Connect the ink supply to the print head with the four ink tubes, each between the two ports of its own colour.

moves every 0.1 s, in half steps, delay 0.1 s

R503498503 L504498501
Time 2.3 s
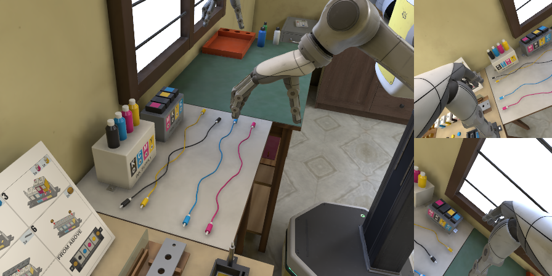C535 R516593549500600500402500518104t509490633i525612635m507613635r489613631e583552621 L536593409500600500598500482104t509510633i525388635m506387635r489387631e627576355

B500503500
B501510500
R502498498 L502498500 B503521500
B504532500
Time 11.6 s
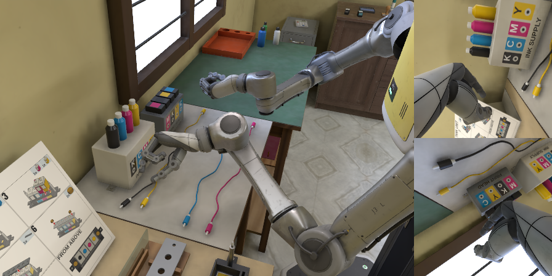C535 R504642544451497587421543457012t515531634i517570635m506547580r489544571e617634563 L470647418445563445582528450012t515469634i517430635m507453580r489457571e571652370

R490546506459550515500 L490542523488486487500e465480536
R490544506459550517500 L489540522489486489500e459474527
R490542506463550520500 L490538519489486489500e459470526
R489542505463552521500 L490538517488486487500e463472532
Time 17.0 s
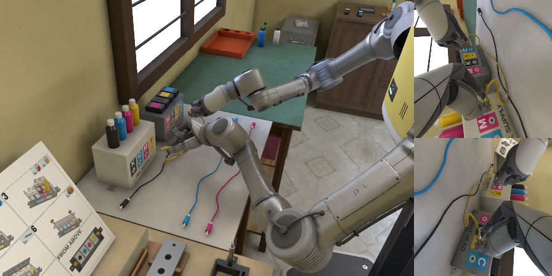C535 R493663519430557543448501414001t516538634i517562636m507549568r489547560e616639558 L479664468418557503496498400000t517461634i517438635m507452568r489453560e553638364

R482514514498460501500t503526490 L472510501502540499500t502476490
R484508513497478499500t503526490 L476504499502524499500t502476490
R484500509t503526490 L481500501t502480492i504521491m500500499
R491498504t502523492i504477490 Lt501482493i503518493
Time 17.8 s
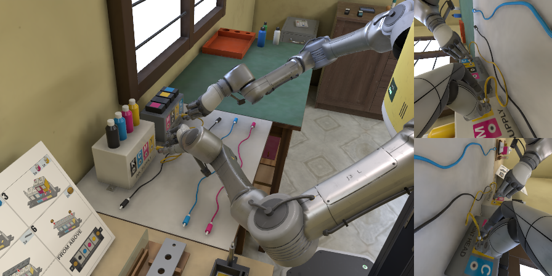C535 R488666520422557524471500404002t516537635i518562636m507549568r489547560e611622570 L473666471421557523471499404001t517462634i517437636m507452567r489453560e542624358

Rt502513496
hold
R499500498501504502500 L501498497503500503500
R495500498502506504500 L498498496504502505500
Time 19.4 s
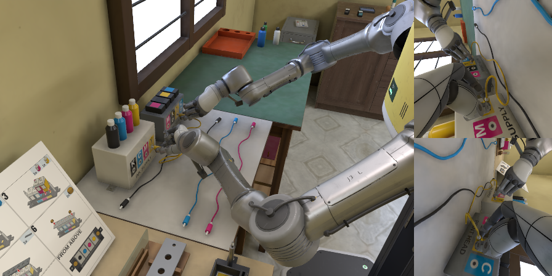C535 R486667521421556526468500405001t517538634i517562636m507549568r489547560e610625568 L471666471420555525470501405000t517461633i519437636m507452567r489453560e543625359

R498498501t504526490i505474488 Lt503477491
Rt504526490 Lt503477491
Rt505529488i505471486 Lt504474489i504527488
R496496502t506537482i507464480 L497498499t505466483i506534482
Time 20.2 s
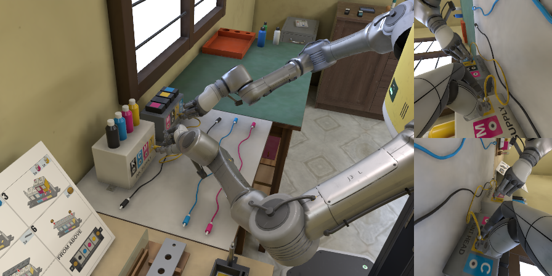C535 R485666521421556526468500405000t517539634i517561636m507549568r489547560e609624568 L470666471420555526470501405000t517460633i517437635m507452567r489453560e543625359

R490500506t506537481 L487500499t505465483
R488500507t506537481 L485502500t505466483
R486500508t506537481 L485502500t505466483
R487500510t506537481 L485500500t505465482
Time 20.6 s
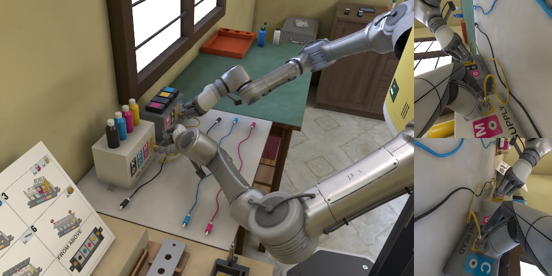C535 R485666521421556526468500405000t517539634i517562636m507549568r489547560e609624568 L470666471420555526470501405000t517460633i517437635m507452567r489453560e542624360

R483500511t506537481 L480500499t505465482
R481500512t506537481 L478502500t505466483
R479500513t505537481 L477502501t504466483i508537480
Rt505537481 Lt504466483
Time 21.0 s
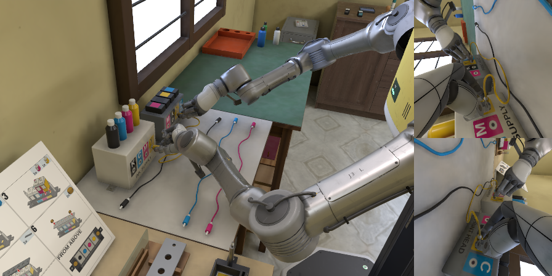C535 R484666521421556526469500405000t517540634i517562636m507549568r489547560e608623568 L469666471420555526470501405000t517460633i517437635m507452567r489453560e542623360

Rt505537482 Lt504466483
Rt505536482 Lt504466483
Rt505536482 Lt504466483
Rt505536482 Lt504466483
R481504512t505536482 L478506500t504466483
R481506512t505536482 L478508498t504466483
Rt505536482 Lt504466483
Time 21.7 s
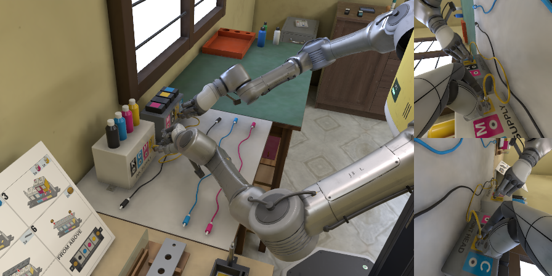C535 R484666522421556526469500405000t517540634i517562636m507549568r489547560e607623568 L469666471420555526470501405000t517459633i517437635m507452567r489453560e541623361

Rt505536482 Lt504466483
Rt505536482 Lt504466483
Rt505536482 Lt504466483
Rt505536482 Lt504466483
Rt505536482 Lt504466483
Rt503530487i506468484 Lt503472487i506531485
R488504507t501512496i502487495 L487504499t501489496i502512496
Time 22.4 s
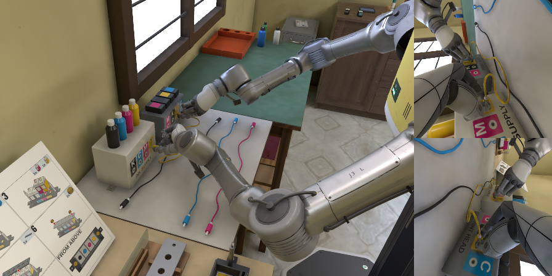C535 R484666522421556526469500405000t517540634i517562636m507549568r489547560e607623568 L469666471420555526469501405000t517459633i517437635m507452567r489453560e541623361

R495502504500500500500t500499500i499500500 L495500498500500500500t500501500i499500500
R498500501i499500500 L499498498i499500500
R502498499i500501500 L502498499i500500499
R511496495500500500500t500500499 L512496497498498496500t500500499i500500499
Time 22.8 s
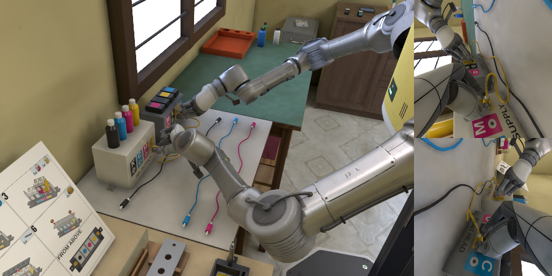C535 R483667522421556525469499405003t516537634i517564636m507549568r489547560e608623568 L468667471421555526469501405002t517462633i517435636m507452567r489453560e541623360

R519496494499498498500t500499499i500502499 L517496495496498495500t500502500i500498500
R523496493501496497500t499496500i499505499m500500502r500499503 L519496494497498497500t500502500i500497500
R521498494t499495500i499504499m500501505r500499505 L519500492499498498500i500498500
R515500494t500498501i500502500m500499505r500499506 L512500493
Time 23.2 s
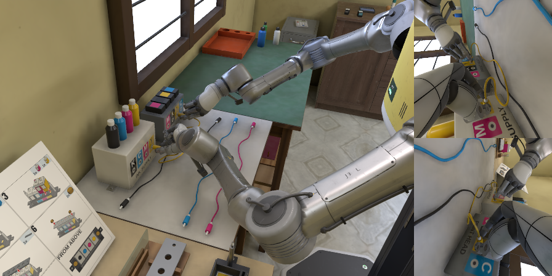C535 R487667521422557524470500404008t516534634i516568635m507549569r489546562e609622570 L471666471422557524471500404006t516464633i517433635m507452567r489453560e541623359

Ri500499500m500498508r500499505 Lt500501500m500501503r500502503
Rr500498505 L504498498t500502501m500501504r500503507
Rm499501504r500498504 Lm500501508r500503507
Rt500501500m499500503r500499503 Lt500502501m499500510r500501508
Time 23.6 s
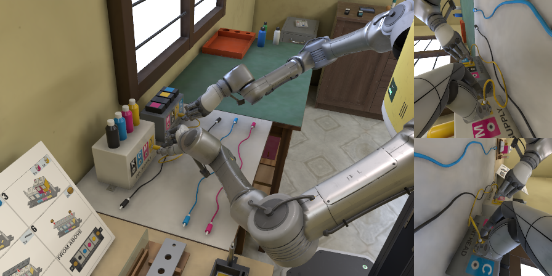C535 R488667521422557524471500404008t516533634i516568635m507547577r489544569e611622570 L472667470422558524471500404007t516465634i517432635m507453571r489456565e542624358

R502500499t500503499i500498499m500500502r500500501 Lt500499500i500502500
R504500500t501507498i501493498m500500499r500500498 L504496498t500494499i500506499m500500502r500500501
R504500498t500502500i500498500m500500501r500499500 Lt500498500i500502500m500500501r500500501
Rt500501501i500499501r500500501 Lt500497501i500503501m500500501
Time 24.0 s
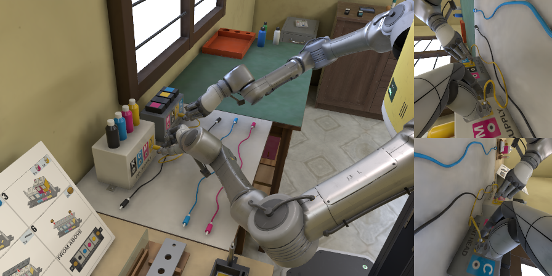C535 R488667521422557524471500404002t517538633i517564634m507547578r489544570e611622570 L473666470422558524471500404003t516463634i517436635m507453579r489456571e542624358

Rt500501501i500500501 Lt500498501i500503501r500500501
Rt500503500i500497500 Lt501496500i501505500
Rt500504500i500496500 Lt501495500i501507500
Rt500504500i500496500 Lt500499499i500503499
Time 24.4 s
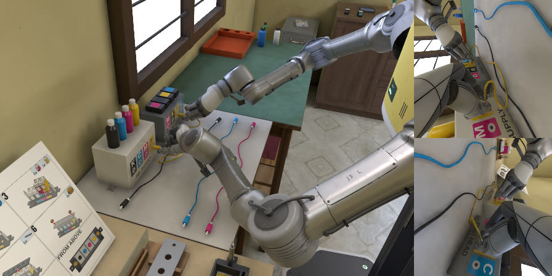C535 R488667521422557524471500404000t517539634i517563635m507547580r489544572e611622570 L473666470422558524471500404000t517461635i517438636m507453580r489456572e542624358

Rt500502499i500499499 Lt501495498i501506497m500500499r500500499
Rt500506498i501495498m500500498r500500498 Lt500492497i501507496m500500497r500500497
Rt500506498i501495498m500500496r500500497 Lt501489497i502509496m500500496r500500497
Rt500506498i501495498r500500497 Lt501492499i501507499r500500497
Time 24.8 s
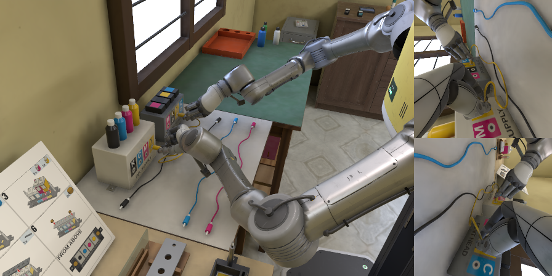C535 R488667521422557524471500404000t517541634i517561635m507547579r489544570e611622570 L473666470422558524471500404000t517460634i517441635m507453578r489456569e542624358

R499498498t501507498i501494498m500500497r500500497 L499498498t501493499m500500497r500500497
R497496499t501507498i501494498m500500497r500500497 L496502500t501493498i501508497m500500497r500500497
R493496499t501507498m500500497r500500497 L491502499t501491497i501510496m500500497r500499497
R490498502t501508497i501493498m500500497r500501497 L487502501t501489497i501511496m500500497r500499497
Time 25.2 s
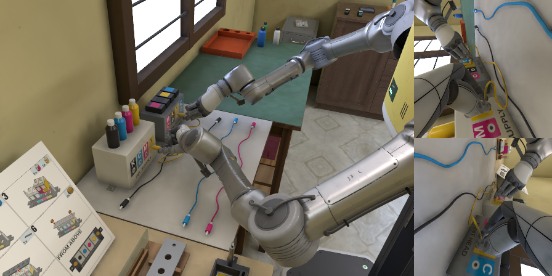C535 R488667521422557524471500404000t517541634i518561634m507547575r489544566e611622570 L473667470422558524471500404000t517460635i518441636m507453574r489456566e542624358

R488500503t501508497m500500497r500501497 L486500502t501488497i502512496m500500497r500499497
R484500504t500505499i500496499m500500497 L481500501t501487496i502513496m500500497r500499497
R481502506t500505499i500496499r500501499 L477502503t501486496i502514495m500499497
R477502507t500505499m500501500r500501500 L475502502t501486496r500499498
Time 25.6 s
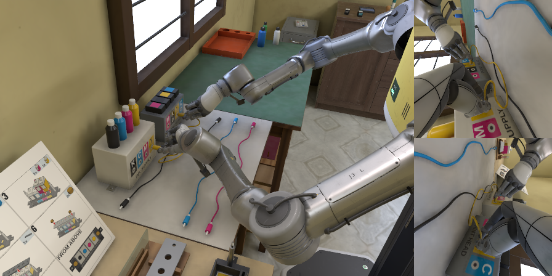C535 R487667521422558524471500404000t517541634i518560635m507547571r489545563e610622570 L472667471422558524471500404000t517459635i517441636m507453570r489455562e542623359

R475502508 L473502502t501489497i502511496
R473502509 L469504504t501491497i502509497m500500501r500500501
R473502509m500499501r500499501 L469504504
Lt501491497i501510497m500501503r500501503
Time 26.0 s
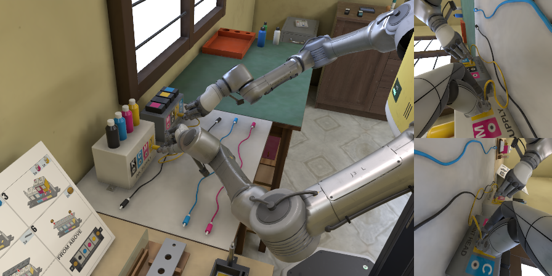C535 R487667521422558524471500404000t517541634i518561635m507548571r489546563e608621570 L471666471422558524471500404000t517459635i518441636m507452569r489454561e541622360

hold
hold
R489500505 L487500501t501491498r500500501
R496500502t500502499i500498499m500500502r500500502 L497498497500500500500t500495499i500505498m500500502r500500502
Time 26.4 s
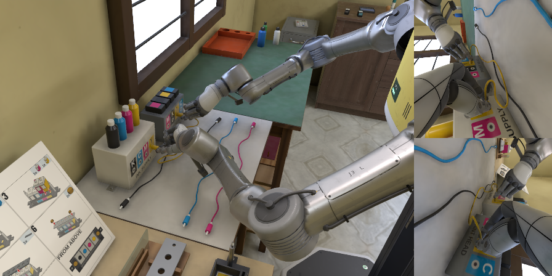C535 R486667521422558524471500404000t517541634i518561635m507547572r489545564e608621570 L471667471422558524471500404000t517459635i518441636m507453572r489455564e541622360

R500498500500500500500t499495500i499504500m500499504r500499505 L499498498t499503499i499497499m500500505r500501505
R503496497500502500500t498490501i498509501m500498505r500499506 L503494497t499509499i499490499m500500504r500501506
R510482494500510500500t498490501i498510501m500499504r500499505 L511480495500494500500t499510500i499489500r500501505
R523466488500522500500i499507501 L520466490500490500500t499508500i499490500m500500502
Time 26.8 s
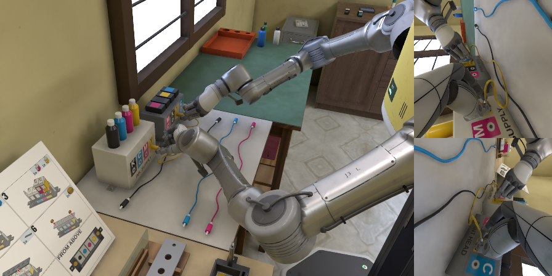C535 R486667521423558525469500405006t516534634i517567635m507546577r489543570e609622570 L471666471422558524471500404005t516465634i517435635m507453576r489456569e541622359

R534460488501538502500i500502500m500501502 L525460481501482502500t499503500i499496500m500500502
R536466492501552502500 L516464470501476502500i499500500m500500502
R534476499501560502500m500501502 L500478457500472500500i500501500m500500502
R535486505502564499500 L485490443500470500500m500500502
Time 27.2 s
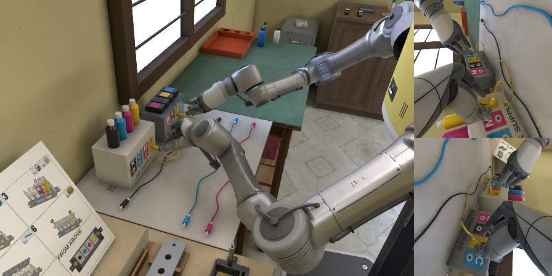C535 R493660520433558546443500418012t515530634i516571635m507546579r489543571e615634562 L474659466420558513485500401013t515470634i516429636m507453578r489456571e545626356

R539498512502564499500 L473500429500470500500
R544504517503562501500 L466506417501472502500
R548510522503562501500e499548423 L461510410499472503500
R546514522503562501500e491538426 L458512407498470501500
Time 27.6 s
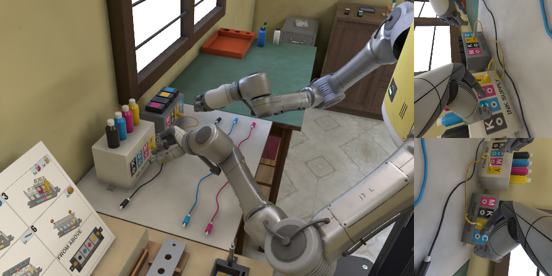C535 R502660525459558570413500450012t515530634i516571635m507547580r489543571e617649544 L468660449419558496506501400013t515470634i517429636m507453580r489456571e550631351

R542516524503562501500e483532427 L455514410500470500500
R538518523502562499500e474524426 L458518418501472502500
R530518520502564499500e464516428 L464520433499472503500
R524518516502562499500e452508431 L472518447498472501500
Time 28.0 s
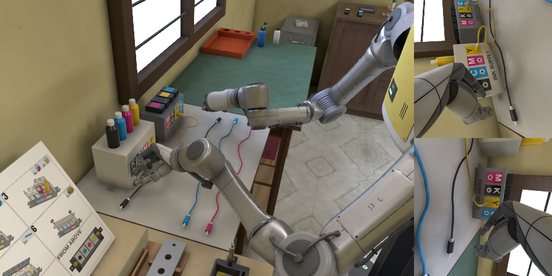C535 R512664531494558581400500492012t515530634i516571635m507547580r489543571e615656530 L459664430421558479526501404013t515470634i517429636m507453580r489456571e555634347

R513518512502562499500e442500433 L481518464498472501500
R506518509502560499500 L490518480498472501500
R500516504502550499500 L495514493499476503500
R498512501502538499500 L498510501501482502500
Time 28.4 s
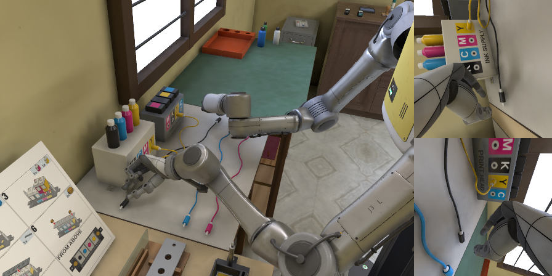C535 R516668533529558576406500535012t515530634i516571635m507547580r489543571e605657516 L455668423427558463545500411013t515470634i517429636m507453580r489456571e558639352

R500506500500522500500 L503506503500490500500
hold
hold
hold
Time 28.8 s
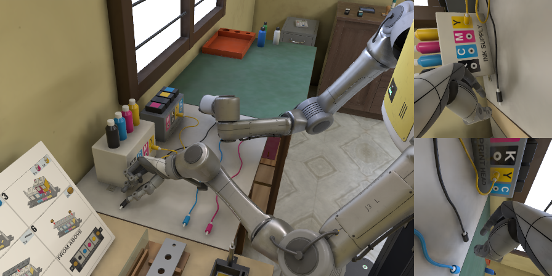C535 R516669533539558572412500548012t515530634i516571635m507547580r489543571e599655511 L455669423430558459551500414013t515470634i517429636m507453580r489456571e559641356

R502498499
L500498500
hold
L501496502
hold
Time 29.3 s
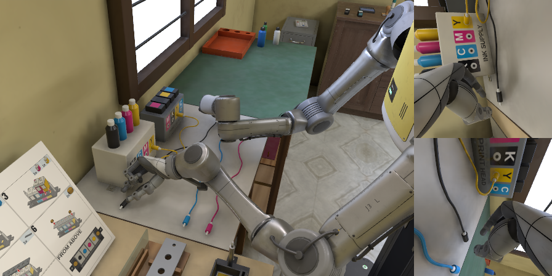C535 R516669533539558572412500547012t515530634i516571635m507547580r489543571e599655511 L455669423430558459551500414013t515470634i517429636m507453580r489456571e559641356

hold
hold
R501508502 L496510502i500499500
R501520502 L491522504
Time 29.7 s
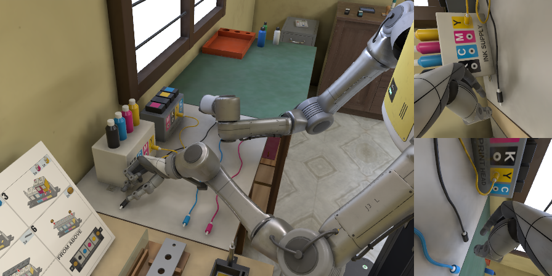C535 R516669533539558572412500547012t515530634i516571635m507547580r489543571e599655511 L454669423430558459550500414013t515470634i517429636m507453580r489456571e558641356

R501532502 L491532506499500503500
R503536501 L495534504e500506517
R503530501 L501530502
R502522499501500502500t501503500i500498500 L502520499t500499500i499502500
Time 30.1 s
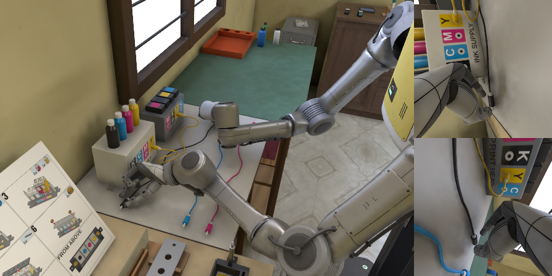C535 R516676533539557572412500547012t515530634i516571635m507547580r489543571e600656510 L452676424429557458551500414013t515470634i517428636m507453580r489456571e559642359

R502514499t501506500i500495500 L502514499t501496500i500505500
L502506499i500505500
R503500501t501505500i501495500 Lt501496500i501506500
Rt501506500i501495500 Lt501497500i501506500
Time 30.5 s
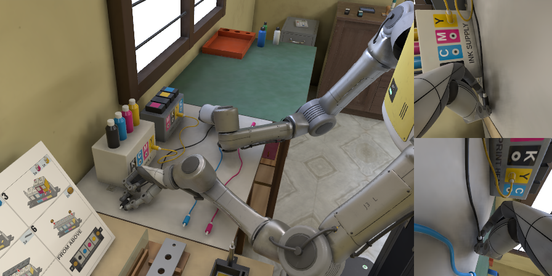C535 R516679533539557572412499547007t516534635i517566636m507547580r489543571e601656510 L453679424429557459551500414008t516466634i516432636m507453580r489456571e560643360

Rt501507499i500495500 Lt501497500i501507499
R501502502t501507500i500494500 Lt501497500i501508499
Rt501505499i501497499 Lt501496500i501508499
Rt502514496i502489496m500500498r500500499 Lt500497499i501506498
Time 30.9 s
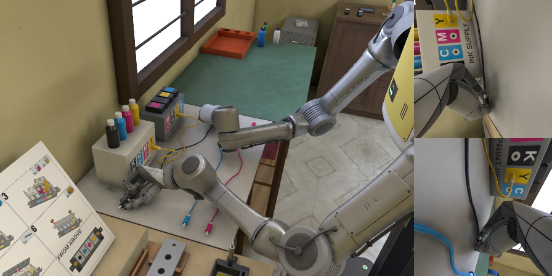C535 R516679533539557572412499547003t516536636i517563637m507547580r489543571e601656510 L453679424429557459550500414003t516464634i517437636m507453580r489456571e560643360

Rt503524491i504480492m500500496r500500497 Lt501487495i503515494m500500497r500500498
Rt504529488i505475489 Lt502478491i504523489r500500497
Rt503528488m500500497r500500497 Lt503475490i505524489m500500496r500500497
Rt503527489m500500497r500500497 Lt503476491i501524489m500500497r500500497
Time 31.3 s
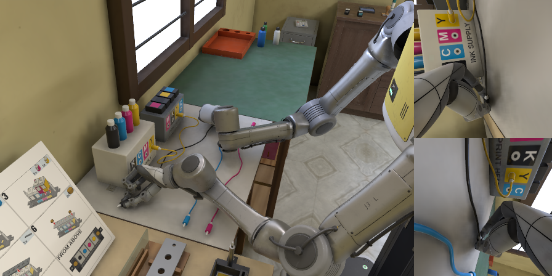C535 R516679533539557572412499547000t517539635i517562636m507547577r489543568e601656510 L452677424428556459550501414000t517462634i524440635m507453577r489456569e560643360

Rt503526489i505475488m500500497r500500497 Lt503476491m500500497r500500497
Rt503526489m500500497r500500497 Lt502479492i504520491m500500497r500500497
R503498501500498500500t503527489i505475489m500500497r500501497 L502498499t502475490i505524489m500500497r500499497
R504482498500488500500t503527489m500500497r500501497 L517480495499506498500t501474490m500500497r500499497
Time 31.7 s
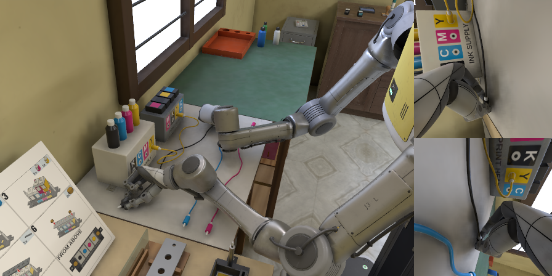C535 R516679533539557572412500547000t516538635i517562635m507547573r489543564e601656510 L453679424429557459551500414002t516464634i517440635m507453573r489456565e560643360

R503460497500478500500t503527489m500500497 L533458491500512500500t501474490m500500497r500499497
R502444488500462500500t502520493i504482493m500500497r500501498 L544442491500522500500t500477491i504522490m500500497
R497440482500448500500t501513496i502488496m500501497e535502553 L548440496500530500500t500474490i505524489m500500497r500499498
R485446469501440502500t501514495i502487495r500501499e532498556 L544446508500534500500t499474490m500499498
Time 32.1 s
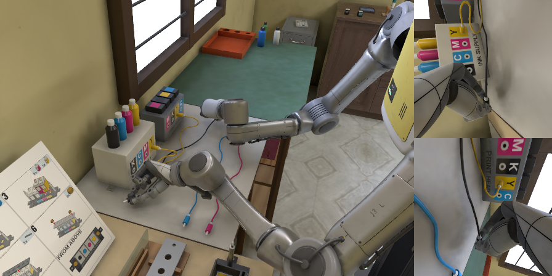C535 R515671532523557579404500528000t516538635i519562636m507548569r489545561e605658514 L459670423425557467540500408002t516464634i518440635m507452570r489455561e561641351

R475458460500440500500t501517494i501484494r500502499e520492550 L536456520500536500500t499474490i504524489r500499499
R466466453500440500500t502519493i503481492 L529464529500536500500t499474490m500499499
R460470449500440500500t502522492i503479491 L527468534502536499500t498474490
R457478448498440501500t503524491i504477490 L524476538501536497500t498474490
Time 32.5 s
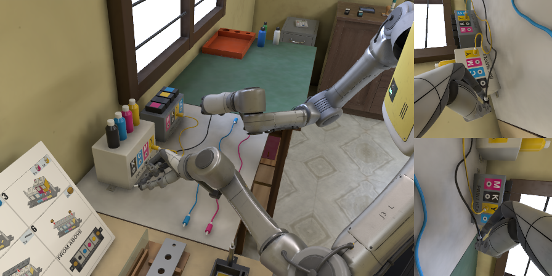C535 R507662523487557581401500484001t516538635i518562636m507548568r489547560e611656525 L466662428419556487516500401002t516464634i518440635m507451568r489454560e559633338

R456484451498440501500t503527489i505475489 L519482536499536498500t497474490
R459492458498440501500t503527489 L514490533500536500500t497474490
R463502468498440501500t503527489 L506500530500536500500t496474490
R468512481498438501500t503526489 L499510524502536499500t496474489i504525488
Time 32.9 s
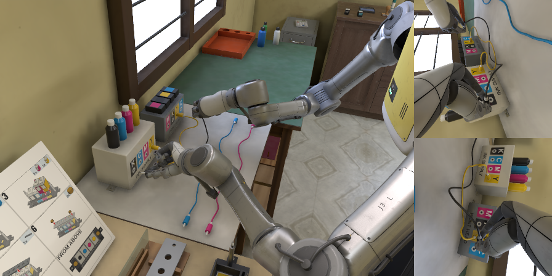C535 R497659513454557568417500444001t517538634i517562635m507548568r489547560e611652535 L470660436418557508490500400002t516464634i518440635m507451568r489454560e553623334

R472518490498438501500t503526489 L492516518502536499500t495474489
R474524500497438499500t503526490 L487522512499536498500t495474490
R477526507497440499500t503526490 L483524507499534498500t495474489i502523489
R481522512497448499500t503526490 L479520502500528500500t495474489
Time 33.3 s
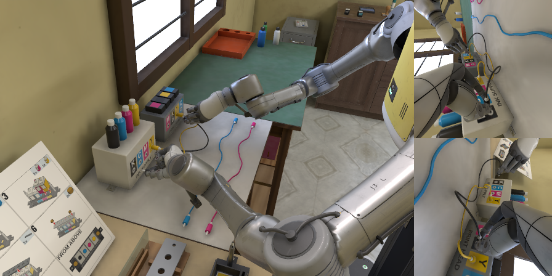C535 R490664509430557542449501414001t517538634i517562635m507548568r489547560e611642552 L468664440423557528466500406002t516464634i520440635m507451568r489454560e545611333

R484514513498460501500t503526490 L481512501502522499500t494474489
R484506513498478501500t503526490 L484504502499514498500t493478491i502520491
R483500511t503526490 L484498502t495485495i501513495
Rt502523491i504478491 Lt496488496i501510496
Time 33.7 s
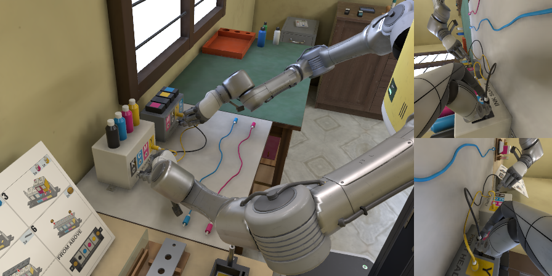C535 R486667511421557524470500405001t517538635i517562635m507548568r489547560e608628564 L464667441428557539453500412003t516465634i518440635m507451568r489454560e537599338

Rt501516495i503485495 Lt496487496
Rt501512496i502488496 Lt496487496
Rt501512496 Lt496487496
R500498500t501513496 Lt496487496
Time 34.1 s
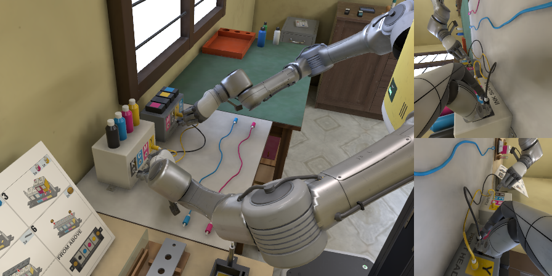C535 R485667511422557524470499405001t516538635i517563636m507548568r489547560e607627565 L463667442428557538453500412004t516465634i518440635m507451568r489454560e535597340

Rt501513496 Lt496486496
Rt501513496 Lt496486496
Rt501513496 L504500500t496486496i501510497
Rt501513496 Lt496486496
